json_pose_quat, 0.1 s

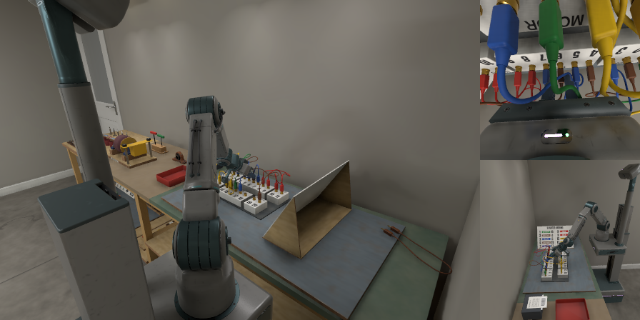R 639 357 98, 74 -4 -67, 4 100 -1, 17. Base. Camera -219 -409 629, 67 65 -36, 69 -72 -4
{"arm": {"position": [0.639, 0.357, 0.098], "rotation": [0.408, 0.017, 0.913, -0.012], "gripper": 0.017}, "base": [0.000, 0.000, 0.000]}

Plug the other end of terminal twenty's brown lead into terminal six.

{"arm": {"position": [0.629, 0.335, 0.139], "rotation": [0.376, 0.061, 0.924, -0.027]}}
